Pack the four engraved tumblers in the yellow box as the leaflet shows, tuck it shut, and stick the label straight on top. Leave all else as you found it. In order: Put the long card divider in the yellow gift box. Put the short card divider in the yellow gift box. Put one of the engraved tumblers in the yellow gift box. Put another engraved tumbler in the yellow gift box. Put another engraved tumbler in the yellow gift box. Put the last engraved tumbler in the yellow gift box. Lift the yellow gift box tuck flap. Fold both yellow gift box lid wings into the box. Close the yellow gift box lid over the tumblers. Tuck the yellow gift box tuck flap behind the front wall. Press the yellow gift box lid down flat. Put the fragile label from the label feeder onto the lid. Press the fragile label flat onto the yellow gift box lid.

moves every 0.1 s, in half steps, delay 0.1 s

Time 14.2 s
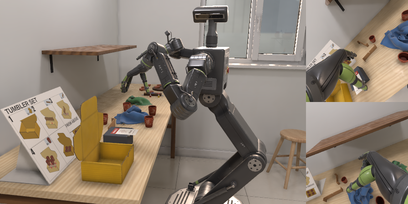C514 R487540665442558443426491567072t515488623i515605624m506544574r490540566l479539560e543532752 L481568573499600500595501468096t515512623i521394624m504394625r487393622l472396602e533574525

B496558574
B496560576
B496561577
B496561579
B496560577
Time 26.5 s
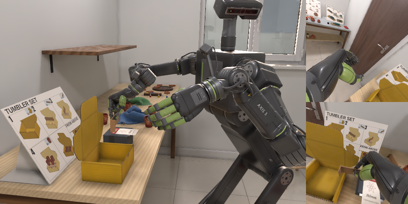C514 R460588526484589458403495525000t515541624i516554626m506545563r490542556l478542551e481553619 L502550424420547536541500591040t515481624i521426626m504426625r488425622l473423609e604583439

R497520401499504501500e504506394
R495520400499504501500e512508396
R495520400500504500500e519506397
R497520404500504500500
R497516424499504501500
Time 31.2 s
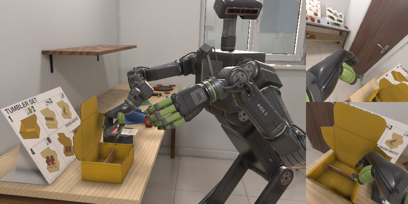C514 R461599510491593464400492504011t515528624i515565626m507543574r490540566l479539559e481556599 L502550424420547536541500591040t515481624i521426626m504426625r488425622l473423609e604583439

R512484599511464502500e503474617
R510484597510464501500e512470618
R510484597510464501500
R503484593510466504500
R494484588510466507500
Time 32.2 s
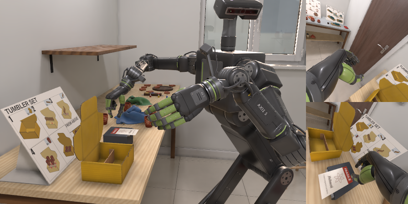C514 R457592556497598482420487442011t515528624i515566626m507543574r490540566l479539559e494543653 L502550424420547536541500591040t515481624i521426626m504426625r488425622l473423609e604583439

R428492545512472522500
R426498543512472522500
R425500545512472522500
R428504551511474524500
R434508556509474525500
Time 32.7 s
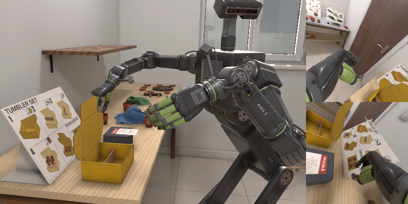C514 R436592569482598491441482421011t515528624i515566626m507543574r490540566l479539559e497539658 L502550424420547536541500591040t515481624i521426626m504426625r488425622l473423609e604583439

R440512564509472525500
R444518568511474524500
R450524577511474527500
R456528582511474527500
R458532589509474525500
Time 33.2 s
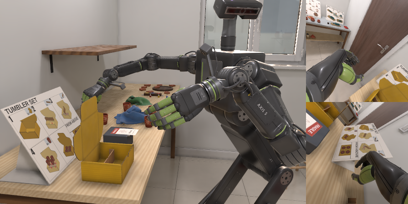C514 R420597587463592492467479408011t515528624i515566626m507543574r490540566l479539559e500542661 L502550424420547536541500591040t515481624i521426626m504426625r488425622l473423609e604583439

R461534589509474525500
R462534590508474527500
R465534587508474527500
R471528572508478521500e497524492
R479520552506484517500
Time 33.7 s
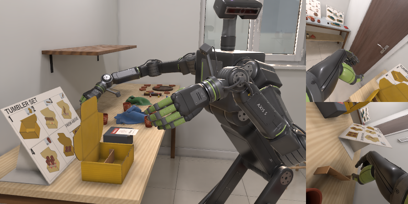C514 R409606611445583488493481402011t515528624i515566626m507543574r490540566l479539559e504551663 L502550424420547536541500591040t515481624i521426626m504426625r488425622l473423609e604583439

R490508526
hold
R500496500501500501500
hold
R500500497
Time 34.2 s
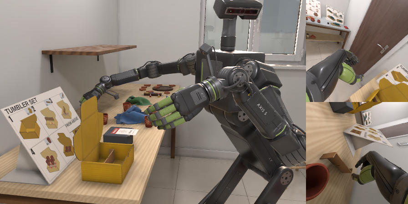C514 R407608616441580487500483401011t515528624i515566626m507543574r490540566l479539559e503554662 L502550424420547536541500591040t515481624i521426626m504426625r488425622l473423609e604583439

R491510492
R482522484503500500500
R482532484
R490536490501502501500
R497534497
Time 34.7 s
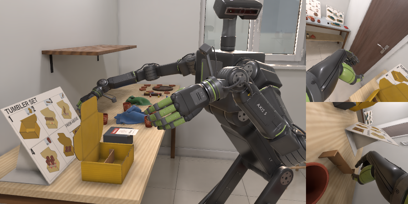C514 R403614613441580488500484401011t515528624i515566626m507543574r490540566l479539559e499557657 L502550424420547536541500591040t515481624i521426626m504426625r488425622l473423609e604583439

R501528501
R503516500
hold
hold
Rt500506500i500494500
hold
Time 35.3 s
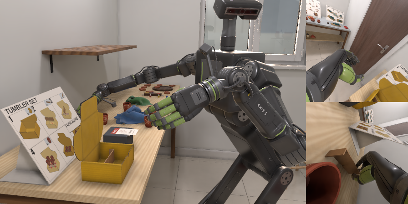C514 R403619613441579488499484401011t515528624i515565626m507543574r490540566l479539559e499560655 L502550424420547536541500591040t515481624i521426626m504426625r488425622l473423609e604583439

Rt500506500i500494500
Rt500505500i501493500
Rt500504500i501494500
Rt500505500i501493500
Rt500505500i501494499
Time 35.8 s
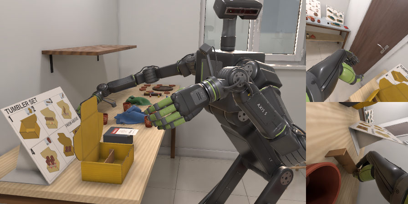C514 R403619613441579488499484401000t515537625i516555626m507543574r490540566l479539559e499560655 L502550424420547536541500591040t515481624i521426626m504426625r488425622l473423609e604583439

Rt500505500
Rt500503499i500495499
Rt500507497i501491497m500500498r500500498l500501499
Rt501511495i502487495m500500497r500500497l501500497
Rt502513495m500500497l501501497
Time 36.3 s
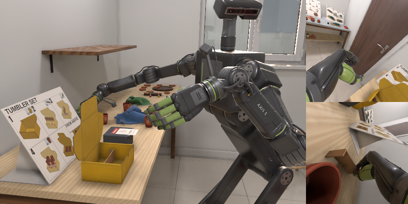C514 R403619613440579488499484401000t515538625i517551625m507543573r490540565l478539559e499560655 L502550424420547536541500591040t515481624i521426626m504426625r488425622l473423609e604583439

Ri502492497m500500497r500500497
Rt502514495i501493497m500500497r500500497l501501498
Rm500500497l500500498
Rm500500497r500500497l500500498
hold
Rm500500497r500501497l500501498
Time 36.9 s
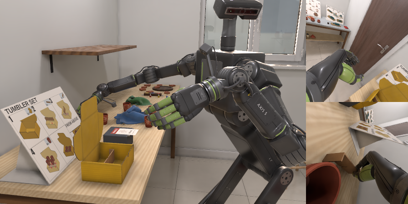C514 R403619613440579488499484401000t515537625i517549625m507543567r490540560l479540554e499560655 L502550424420547536541500591040t515481624i521426626m504426625r488425622l473423609e604583439

hold
hold
R503498500i501494497m500501498r500501498l500501498
hold
hold
R503472500m500501499r499501499
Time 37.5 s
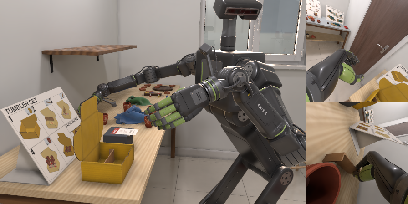C514 R403619613440579488499484401000t515537625i517549625m507544564r490542556l478541551e499560655 L502550424420547536541500591040t515481624i521426626m504426625r488425622l473423609e604583439

R505444494
R523434472
R542442446499502499500 L503498500
R556454426497504500500
R562468419e515468522
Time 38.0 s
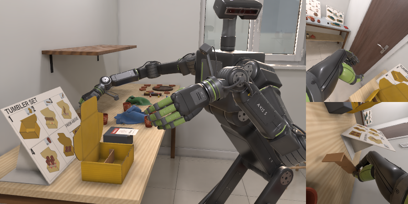C514 R409606605441580489498484401000t515537625i517549625m507545563r489542556l478542551e502554661 L502550424420547536541500591040t515481624i521426626m504426625r488425622l473423609e604583439

R567476417500502500500e506462514
R568476421499502499500
R573478425t503514496i501494498r500501500
R571478435
R574478438
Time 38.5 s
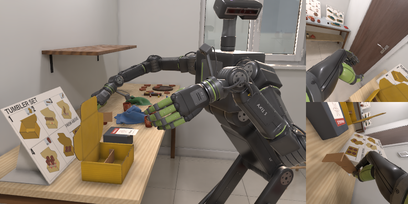C514 R427600583441580490496484401000t515537625i517550625m507545563r490543556l478542551e504545665 L502550424420547536541500591040t515481624i521426626m504426625r488425622l473423609e604583439

R577480438
R580480435
R580478435
R577478430
R572480423500502500500
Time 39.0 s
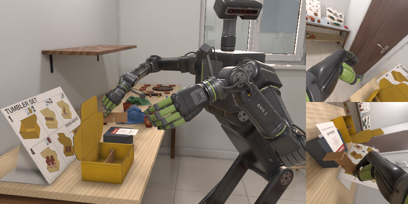C514 R447595566441580490496484401000t515538625i517550625m507545563r490543556l478542551e503545664 L502550424420547536541500591040t515481624i521426626m504426625r488425622l473423609e604583439

R562484416500504500500
R551488408
R535494401497504500500e445526410
R521498399499506501500t503514495i501493497
R506502396500506500500
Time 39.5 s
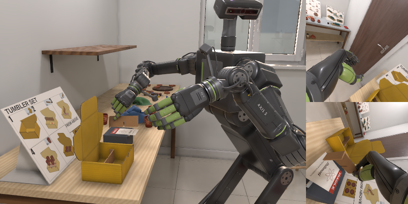C514 R460592541440580491492484402000t515538625i517550625m507545563r490543556l478542551e491552648 L502550424420547536541500591040t515481624i521426626m504426625r488425622l473423609e604583439

R495506394500506500500
R484508397500506500500
R477510399500506500500
R473510400499506501500e491508393
R471510402499506501500e498504394
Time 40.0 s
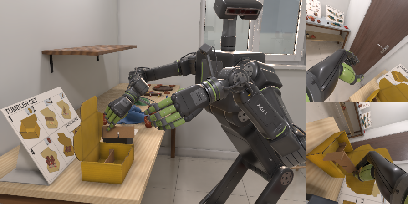C514 R456595512440580496486485402000t515538625i517550625m507545563r490543556l478542551e482558617 L502550424420547536541500591040t515481624i521426626m504426625r488425622l473423609e604583439

R475508416499504501500e504504408
R481508436499504501500e508504430
R487502464
R495500487
hold
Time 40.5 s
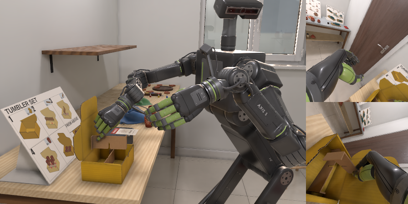C514 R451597494440580498482484403000t515538625i517550625m507545563r490543556l478542551e482559596 L502550424420547536541500591040t515481624i521426626m504426625r488425622l473423609e604582439

hold
hold
R500498503
hold
R497498506
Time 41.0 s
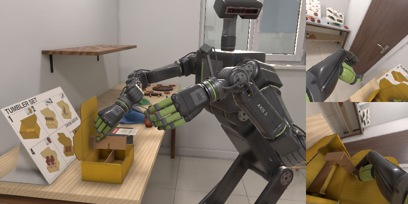C514 R451597494439579498483484403000t515538625i517550625m507545563r490543556l478542551e482559596 L502550424420547536541500591040t515481624i521426626m504426625r488425622l473423609e604583439

hold
hold
hold
R501518499506510500500
R503540494510518501500
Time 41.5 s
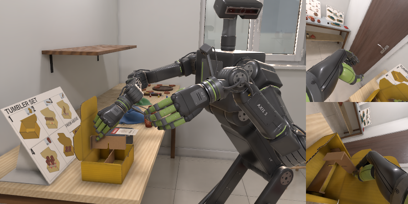C514 R450598495439579498482484403000t515538625i517550625m507545563r490543556l478542551e482559596 L502550424420547536541500591040t515481624i521426626m504426625r488425622l473423609e604583439

R503554494507514501500
R500554500
R500546503
R502536504
R503528503
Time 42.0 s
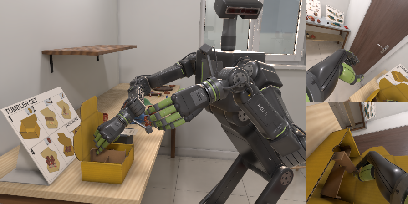C514 R450611494439579507474489404000t515538625i517550625m507545563r490543556l478542551e486566590 L502550424420547536541500591040t515481624i521426626m504426625r488425622l473423609e604583439

R501526501
R499520501
R494516503
R496508504
hold
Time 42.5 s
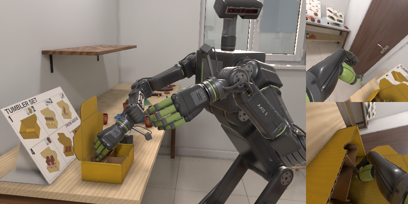C514 R450618494439579507474489404000t515538625i517550625m507545563r490543556l478542551e487570590 L502550424420547536541500591040t515481624i521426626m504426625r488425622l473423609e604582439

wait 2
Rt502507498i501497499
Rt501500500i500501500
Rt500498500i500502501
Rt500496499i499504501
Rt500491499i498514501m500499503r500499502l500499501
Rt500490499i497518500m500499507r500500504l501497503
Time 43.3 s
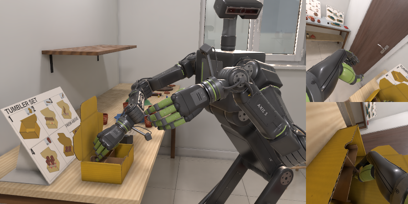C514 R449618494439579507474488404000t515534625i517551626m507545563r490543556l478542551e487570590 L502550424420547536541500591040t515481624i521426626m504426625r488425622l473423609e604582439

Rt500496500i499510499m500498507r500499504l501498505
Rt500503500i500502499m500499506r500498506
R500482503m500500505r500498505l500500502e494486497
R499456501m500500502r500499504l500501503e487472499
R509436508502498504500t500498500i500502500m500500502e485466508
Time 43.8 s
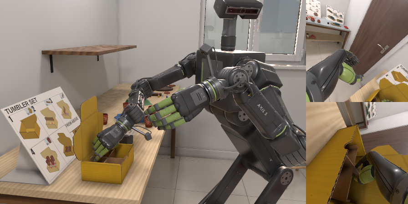C514 R449617494439579507474488404008t515530624i515563625m507543572r490541563l479539556e487569590 L502550424420547536541500591040t515481624i521426626m504426625r488425622l473423609e604583439

R532430522505496510500r500500502l500500503
R545444542507490512500m499500502
R550474569510484515500
R533494594510482512500l501500501
R508498609509480503500e490478614
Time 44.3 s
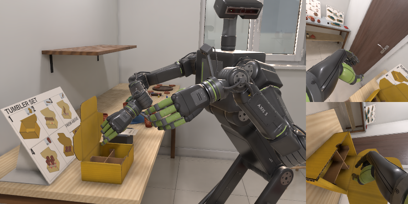C514 R457603502432573506482491402011t515528624i516565625m506543574r490540566l478539559e483562599 L502550424420547536541500591040t515481624i521426626m504426625r488425622l473423609e604583439

R490496614506478497500e497464623
R487494614507478496500
R484494614507480496500
R484496611504482496500
R481496611503484494500
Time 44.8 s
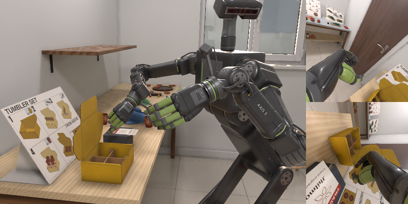C514 R456602531432573497502497400011t515528624i516565625m506543575r490540566l479539560e484554632 L502550424420547536541500591040t515481624i521426626m504426625r488425622l473423609e604583439

R480496612501486493500
R477498613500488494500
R475502611500490494500
R474502601498492493500e549454565
R476500587498496493500e538456544 Le497500500
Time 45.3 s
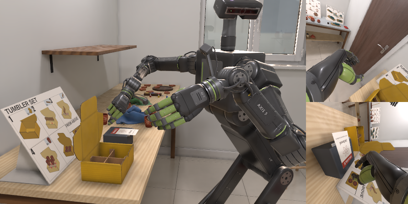C514 R451602561436576489515498401011t515528624i516565625m506543575r490540566l479539560e498543659 L502550424420547536541500591040t515481624i521426626m504426625r488425622l473423609e604583439

R477500577498498496500 Le504498498
R477502577498498496500e538496536
R477504580497498494500e544514535
R479502584497498494500e544522533 Le500500500
R476502596500496497500
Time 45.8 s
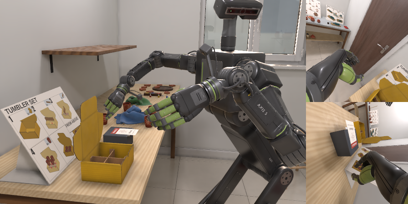C514 R445603583441579485517494402011t515528624i516565625m506543575r490540566l479539560e510539670 L502550424420547536541500591040t515481624i521426626m504426625r488425622l473423609e604582439

R475502603503496497500
R474500604503494500500
R472500606504494501500
R474502604507496501500
R475502600507496501500
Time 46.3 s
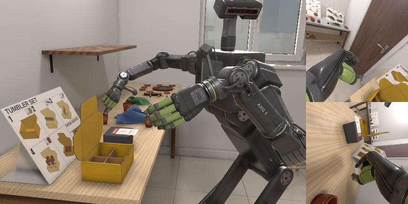C514 R438603610443580483521495402011t515528624i516565625m506543575r490540566l479539560e519541676 L502550424420547536541500591040t515481624i521426626m504426625r488425622l473423609e604582439

R480500583506496503500
R486498558506498503500
R493500531
hold
R501498499
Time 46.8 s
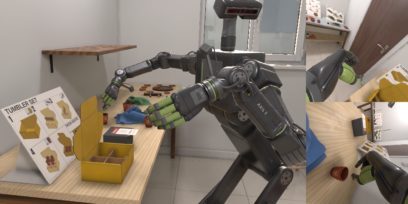C514 R433604629442580485524499403011t515528624i516565625m506543575r490540566l479539560e521541677 L502550424420547536541500591040t515481624i521426626m504426625r488425622l473423609e604582439

hold
hold
hold
R503498497
hold
hold
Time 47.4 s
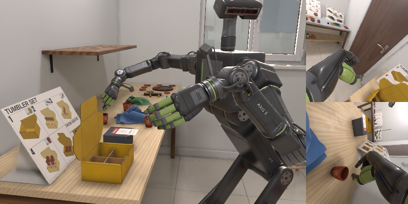C514 R433604629442580486524500403011t515528624i516565625m506543575r490540566l479539560e521541677 L502550424420547536541500591040t515481624i521426626m504426625r488425622l473423609e604582439

hold
R500514494
R497532489500498500500
R495540487
R496538493
R500534497
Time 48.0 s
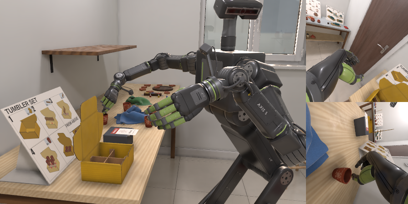C514 R432610627442580485525500403011t515528624i516565625m506543575r490540566l479539560e518542676 L502550424420547536541500591040t515481624i521426626m504426625r488425622l473423609e604582439

R501528501
R503516500
hold
hold
Rt500505500i500496500
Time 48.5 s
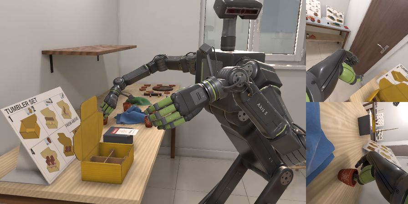C514 R432616627442580485525500403011t515528624i516565625m506543575r490540566l479539560e516544674 L502550424420547536541500591040t515481624i521426626m504426625r488425622l473423609e604582439

hold
Ri500495500
Rt500504500i500495500
Rt499504500i500495500
Ri500495500
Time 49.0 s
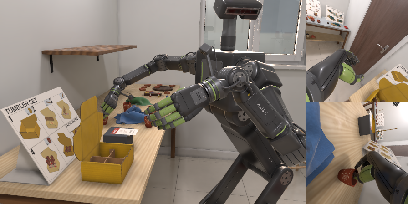C514 R432616627442580485525500403002t515534624i516559626m506543575r490540566l479539560e516544674 L502550424420547536541500591040t515481624i521426626m504426625r488425622l473423609e604582439

Rt500504500i501495500
Rt500504500i501495500
Rt500504500i501495500
Rt500501499i500498499
Rt501505498i501494497m500500498r500500499l500500499
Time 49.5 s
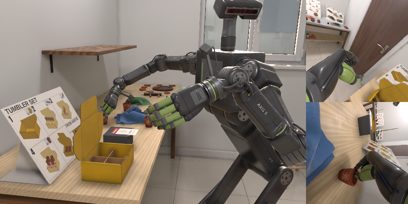C514 R432616627442580485524500403000t515538625i517554626m506543575r490540566l479539560e516544674 L502550424420547536541500591040t515481624i521426626m504426625r488425622l473423609e604582439

Rt501510496i501491496m501500497r500500497l500500497
Rt502514495i502492496m501500497
Ri501493497m500500497r500500497
Rt501512496i501494497m500500497r500500497l501501498
Ri501494497m500500497l501501498
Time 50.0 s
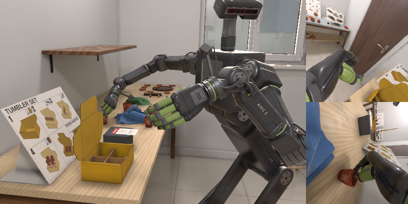C514 R432616627442580485524500403000t515537624i517550625m506543571r490540563l479539557e516544674 L502550424420547536541500591040t515481624i521426626m504426625r488425622l473423609e604582439

Ri501494497m500500497r500500497l501501498
R501494499i501494497m500500497r500500497l500500498
R501470499
R503444494t502513496i501494497m500500497r500501497l500500498
R516440466500502503500
R529448431
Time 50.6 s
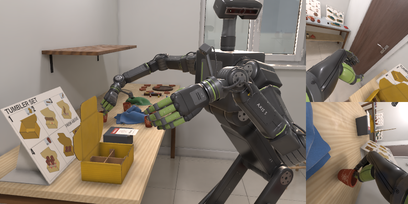C514 R432611626442580485525500403000t515536624i517550625m506543566r490540559l479540553e518542675 L501550424420547536541500591040t515481624i521426626m504426625r488425622l473423609e604582439

R539466408i501494497m500501498r500501499l500501499
R541478401
R545484399e487494493
R549482401499502499500i501494497m500501499r499501499l500501499e483494492
R553478405e481496491
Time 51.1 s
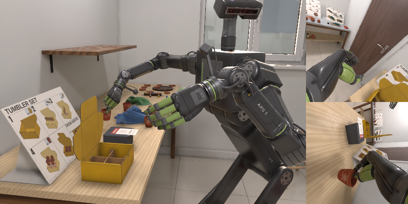C514 R442602603441580486524501403000t515536624i517550625m506544563r490542557l478541552e519541676 L502550424420547536541500591040t515481624i521426626m504426625r488425622l473423609e604582439

R559476407499502499500e478498488
R565472413499504501500e477494487
R569472414
R568470416499502499500
R562472416499502499500
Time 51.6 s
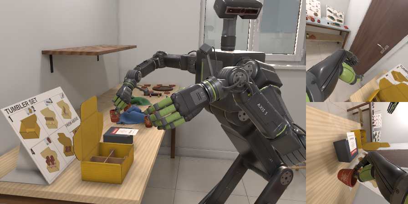C514 R457596578440579488521501402000t515536624i517550625m506545562r489542556l478542551e512539672 L502550424420547536541500591040t515481624i521426626m504426625r488425622l473423609e604582439

R554476408
R539480402
R522486397e423502412
R508492392499498499500
R492496394500496500500
